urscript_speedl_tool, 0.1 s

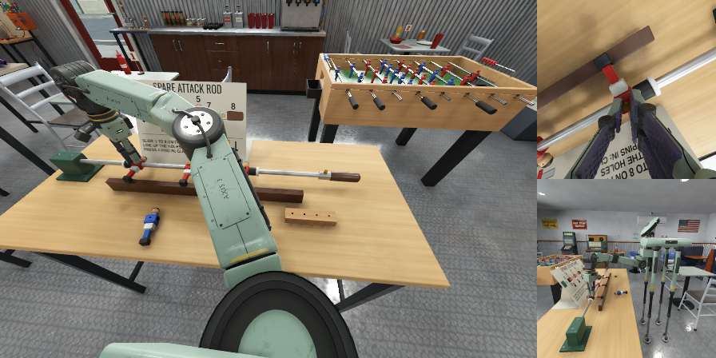R -460 401 467, -2 100 0, -82 -2 57, 10. Base. Camera 493, 0 74 68, 100 0 0

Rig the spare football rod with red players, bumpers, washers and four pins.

speedl(in_tool([0.005, 0.009, -0.010, 0.00, 0.00, 0.00]), a=5)
rq_move(201)
set_base([0.000, 0.000, 0.00])
